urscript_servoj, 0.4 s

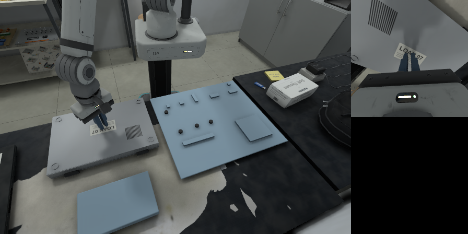R joints 29 45 102 0 34 -73, 536 -264 53, 0 0 -100, 69 -72 -1, 8. Torso joints 486. Base. Camera 942 -93 536, -64 13 -76, 17 99 3
servoj([0.5076, 0.7806, 1.7738, 0.0044, 0.5921, -1.2759])
rq_move(237)
set_torso([0.486])
set_base([0.000, 0.000, 0.0000])

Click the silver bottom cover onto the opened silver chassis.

servoj([0.5095, 0.7986, 1.7558, 0.0020, 0.5880, -1.2762])
rq_move(235)
set_base([0.000, 0.000, -0.0006])
